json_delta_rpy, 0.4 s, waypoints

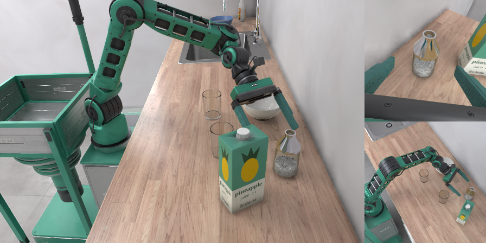R 901 -352 100, 38 -72 -57, -88 -47 0, 128. Camera 750 -1048 601, -14 83 -54, 99 11 -9

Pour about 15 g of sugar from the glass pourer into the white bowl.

{"arm": {"position": {"x": 11.9, "y": -23.8, "z": -18.3}}}
